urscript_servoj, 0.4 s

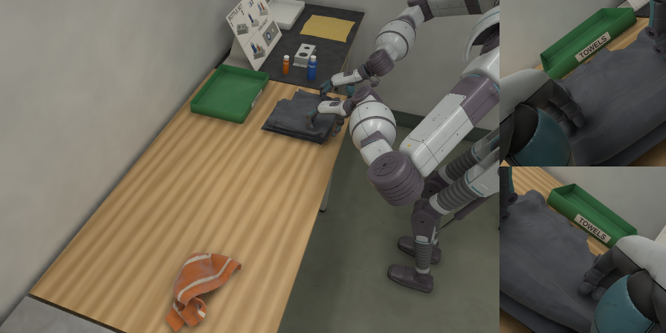R joints 76 40 -95 124 9 -74 84, 567 -6 61, 15 3 -99, 97 21 15, 71, tips 22 12 153, 30 103 155, 6 104 155. L joints 51 59 -69 131 6 -71 78, 544 184 61, 15 -1 -99, -99 0 -15, 71, tips 22 -13 153, 30 -104 155, 6 -103 155. Torso joints 514. Base. Camera 167 1481 1136, 34 -63 -70, -88 -48 0
servoj([1.3331, 0.6967, -1.6625, 2.1569, 0.1634, -1.2971, 1.4702]) # right
rq_move(103) # right
set_thumb([0.022, 0.012, 0.153]) # right
set_index([0.030, 0.103, 0.155]) # right
set_middle([0.006, 0.104, 0.155]) # right
servoj([0.8894, 1.0270, -1.2030, 2.2802, 0.0991, -1.2321, 1.3550]) # left
rq_move(103) # left
set_thumb([0.022, -0.013, 0.153]) # left
set_index([0.030, -0.104, 0.155]) # left
set_middle([0.006, -0.103, 0.155]) # left
set_torso([0.514])
set_base([0.000, 0.000, 0.0000])

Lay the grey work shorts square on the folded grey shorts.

servoj([1.3375, 0.6975, -1.6573, 2.1614, 0.2029, -1.3026, 1.4596]) # right
rq_move(102) # right
set_thumb([0.021, 0.012, 0.153]) # right
set_index([0.030, 0.104, 0.155]) # right
set_middle([0.006, 0.103, 0.155]) # right
servoj([0.8960, 1.0280, -1.2002, 2.2874, 0.1428, -1.2456, 1.3412]) # left
set_thumb([0.022, -0.012, 0.154]) # left
set_index([0.030, -0.103, 0.155]) # left
set_base([0.000, 0.000, 0.0001])
